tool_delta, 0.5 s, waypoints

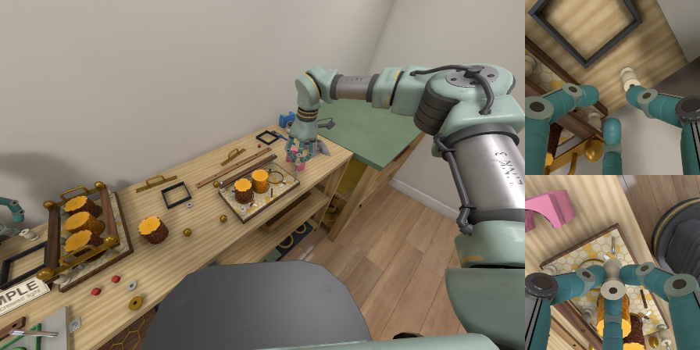R 132 400 491, 0 100 0, -31 0 -95, 15, tips 0 -15 145, 13 8 146, -14 8 146. L -702 447 240, -9 99 9, -86 -3 -52, 30, tips 0 23 146, 20 -12 147, -20 -12 147. Base. Head -4 45. Camera 549, 0 71 70, 100 0 0

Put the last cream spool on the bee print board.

R500500500500499501486t499510495i485493492m517492490 L475517520500500500499t500500500i500500500m500500500 B500500500
